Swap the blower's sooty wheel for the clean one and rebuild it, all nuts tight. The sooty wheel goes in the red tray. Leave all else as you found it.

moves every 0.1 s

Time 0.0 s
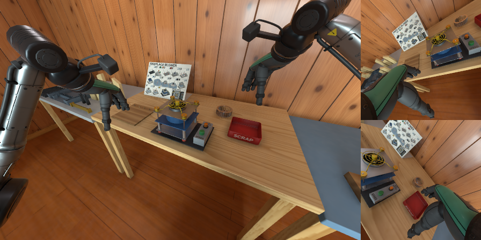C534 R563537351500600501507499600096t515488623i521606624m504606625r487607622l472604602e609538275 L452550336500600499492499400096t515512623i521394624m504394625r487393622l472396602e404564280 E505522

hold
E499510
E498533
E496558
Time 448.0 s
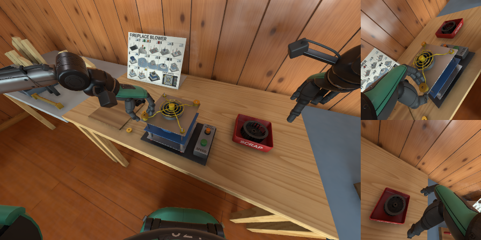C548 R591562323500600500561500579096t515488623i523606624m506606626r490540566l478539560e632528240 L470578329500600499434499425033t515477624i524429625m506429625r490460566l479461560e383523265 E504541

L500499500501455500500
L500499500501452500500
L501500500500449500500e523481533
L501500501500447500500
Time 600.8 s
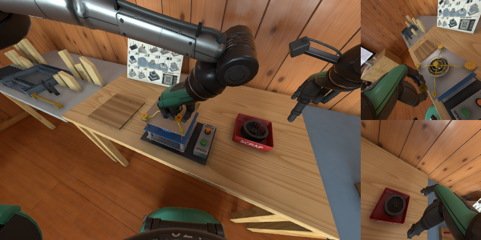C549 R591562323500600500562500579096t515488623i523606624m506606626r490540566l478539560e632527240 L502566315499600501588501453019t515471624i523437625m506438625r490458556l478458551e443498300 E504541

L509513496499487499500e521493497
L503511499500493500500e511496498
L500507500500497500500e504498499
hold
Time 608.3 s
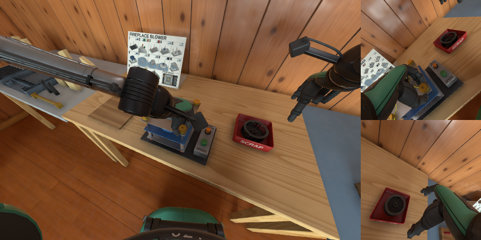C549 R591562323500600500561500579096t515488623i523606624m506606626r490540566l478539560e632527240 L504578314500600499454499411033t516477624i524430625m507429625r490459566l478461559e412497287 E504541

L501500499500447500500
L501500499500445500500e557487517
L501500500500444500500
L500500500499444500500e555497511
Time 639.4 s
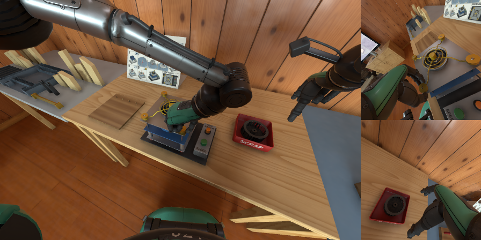C549 R591562323500600500561500579096t515488623i523606624m506606626r490540566l478539560e632527240 L504579314500600500594500465024t515473624i524435626m507434626r490460566l479461560e452498300 E504541

L500500500500502500500t500496500i500506500m500506500
L500500500500503500500t500501500i500501500m500506500
L500500499500509500500t500495499i499504499m499502499l500500499
L501500499500518500500t501487496i498507497m499505497r500500498l500500498
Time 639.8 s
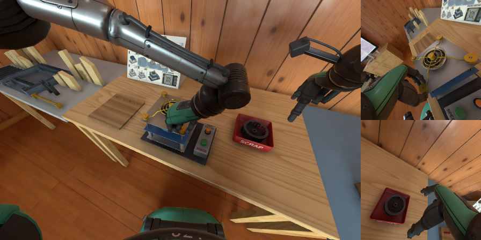C549 R591562323500600500561500579096t515488623i523606624m506606626r490540566l478539560e632527240 L504579314500600500592500461021t515473625i524436626m507438626r490460566l479461560e451497300 E504541

L501500500500535500500t502479493i498511496m499507495r500500497l501500497e483491495
L500499500500550500500i498512496m500508496
L500499500501557500500r500500497l501500497e460492491
L500499500501558500500t501482494r500500497
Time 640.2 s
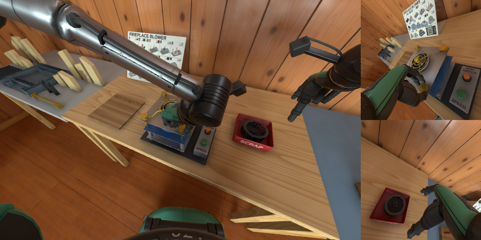C549 R591562323500600500561500579096t515488623i523606624m506606626r490540566l478539560e632527240 L504579314500600500546500411018t515470624i524437626m506438625r491460563l480461557e439494297 E504541

L500498500500558500500i498512496l500500497e446500485
L500499500500558501500r500500497
L500499499501556500500
L500499499501553500500r499499497l500499498e452515481
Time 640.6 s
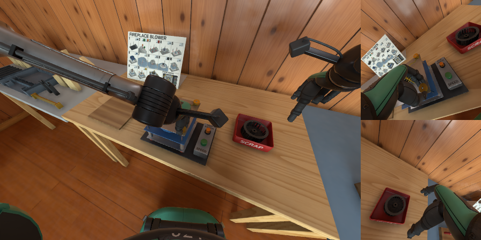C549 R591562323500600500561500579096t515488623i523606624m506606626r490540566l478539560e632527240 L504579314499600499472499404018t515470624i524437626m506438625r491460560l479461554e416498290 E504541

L500499500501547500500e469506482
L500499499500540500500
L500499500500536500500r500499499l500499499
L500499500500535500500
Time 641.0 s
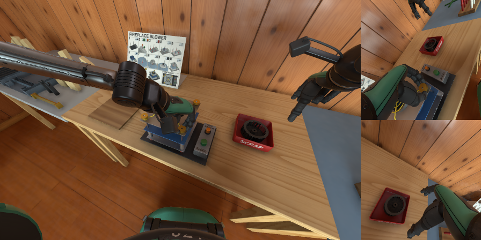C549 R591562323500600500561500579096t515488623i523606624m506606626r490540566l478539560e632527240 L504579314499600500415500447018t515470624i524437626m506438625r490459557l479460552e406500285 E504541

L500498500500534500500e487532506
L500499500500534500500r500499499l500499499e488546511
L500499500500537500500e496551514
L499500499500545501500e508544518
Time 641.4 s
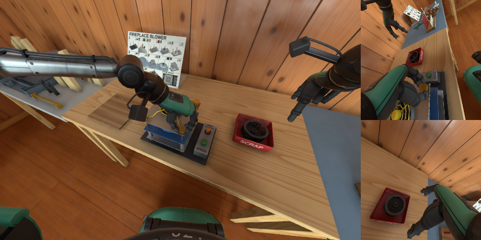C549 R591562323500600500561500579096t515488623i523606624m506606626r490540566l478539560e632527240 L505579314500600500401500489017t517470624i524436626m506439625r490458556l478459551e402517289 E504541

L499500499500552501500t498482494r499498499
L500500499500557500500
L500500499500555500500e537512524
L499500499500535500500t496483494i498513496
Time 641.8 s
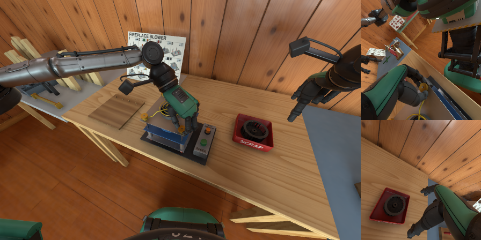C549 R591562323500600500562500579096t515488623i523606624m506606626r490540566l478539560e632527240 L504579314500600500421501562017t518470624i524436626m506439625r490457556l478458551e414527299 E504541

L499500499500513501500
hold
hold
Lt495484495i499511497m500506498
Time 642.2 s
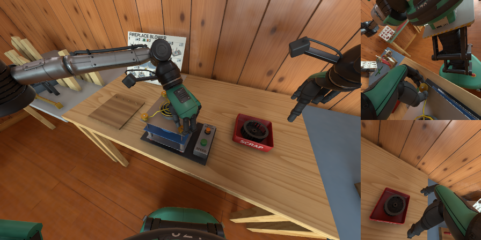C549 R591562323500600500561500579096t515488623i523606624m506606626r490540566l478539560e632527240 L505579314500600499436501577017t517470624i524437626m506439625r489457556l478458551e417528301 E504541

Lt494487496i499509497m501505498
Lt494489497m501504499
L499500499501501500500t494490497i498508498m501503499
L499500499501507500500t494491497i499507498
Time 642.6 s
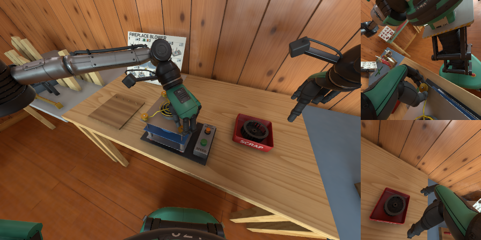C549 R591562323500600500561500579096t515488623i523606624m506606626r490540566l478539560e632527240 L505579314501600500437501578018t516471624i524437626m506438625r489457556l478458551e417528301 E504541

L499500499501513500500m500503499
L499500500500516501500t495491498i499506498m500503499
L499500499500517501500e515498506
L499500500501516500500t496492498i499505499
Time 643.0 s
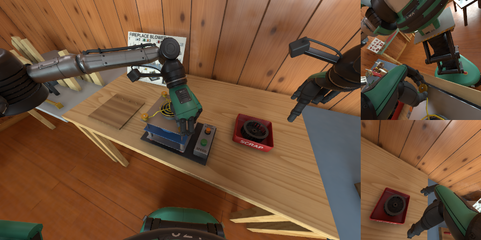C549 R591562323500600500561500579096t515488623i523606624m506606626r490540566l478539560e632527240 L504579314501600499457501590019t516471624i524438625m506437626r489457556l478458551e422528303 E504541

L500500500501515500500i499504499
L501500500500510501500
hold
hold
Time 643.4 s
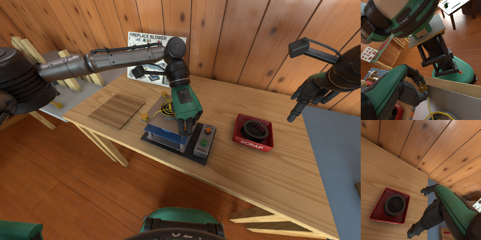C549 R591562323500600500561500579096t515488623i523606624m506606626r490540566l478539560e632527240 L504579314500600499468501595019t517471624i524438625m506437626r489457556l478458551e426528304 E504541

L501500500501500500500t495490497i499505499m500505498
Lt495483495i499508498m500508497r500500501l500500501
Lt495481494i499509497m500509496
L501500501500501500500i499509497
L501500501500509500500r500500499l501500500
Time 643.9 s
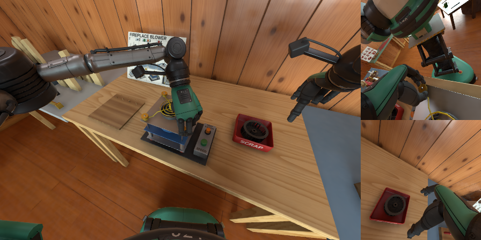C549 R591562323500600500561500579096t515488623i523606624m506606626r490540566l478539560e632527240 L504579314500600499469501595018t517471624i524439625m506437625r490457557l478458552e426528304 E504541

L501500500501519500500l501500499
L501500500501523500500e518497505
L502500500501523500500
L501500500501524501500
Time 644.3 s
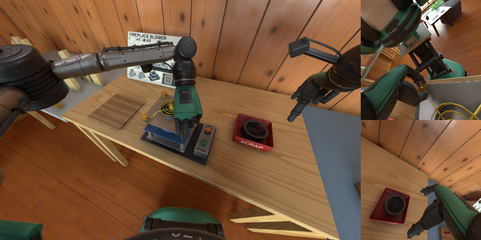C549 R591562323500600500562500579096t515488623i523606624m506606626r490540566l478539560e632527240 L504579314501600500498500600018t518471624i524438625m506438625r490457556l478458551e432528306 E504541

L501500500500524501500t493481493
L502500500500524501500e520493503
L502500499501522500500e518485502
L501500499501514500500t491482494
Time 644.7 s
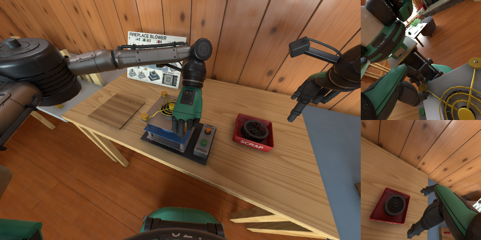C549 R591562323500600500561500579096t515488623i523606624m506606626r490540566l478539560e632527240 L504579314500600499531500595017t518470624i524438625m506438625r490457556l478458551e440525307 E504541

L501500499
hold
hold
Lt495491497i499505498m500504498
Lt501500500i500500501m500501500
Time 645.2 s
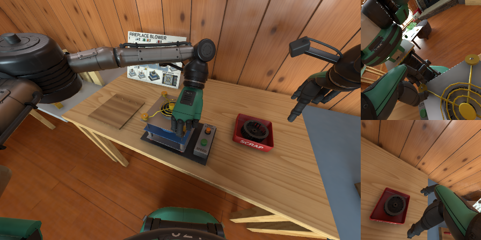C549 R591562323500600500561500579096t515488623i523606624m506606626r490540566l478539560e632527240 L504579314500600500535500594018t518471624i524438625m506438625r490457556l478458551e441524307 E504541

Lt500501500i500499500m500499500
Lt499501500i500499500m500498500
Lt498502500i500498499m500497500
L500499500t498502500i500497500m500497500
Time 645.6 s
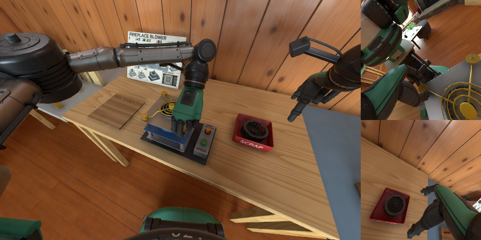C549 R591562323500600500561500579096t515488623i523606624m506606626r490540566l478539560e632527240 L504579314500600500536500593022t520473624i525436626m505436625r490457556l478458551e441524307 E504541

L500493499500496500500t497509500i500489500m500491500r500502504l500501503
L500485499500491500500t497509500i499490500m501491500r500501504e494491498
L500477500500485500500t497506500i499493500r500502507l501502506e491488497
L500473502500479500500t498501500l500501504e487488496
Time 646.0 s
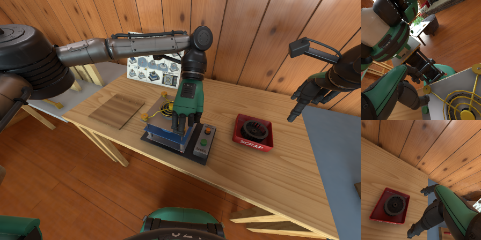C549 R591562323500600500561500579096t515488623i523606624m506606626r490540566l478539560e632527240 L504573314500600500524500597040t516482625i524426626m506426625r490459560l478460554e438522307 E504541

L503475508500469499500r500500504l500500503e484491496
L505480513500459499500r500500502l500500502e479494495
L506486516499455499500r500500502e477495494
L507491518499455499500e476494492
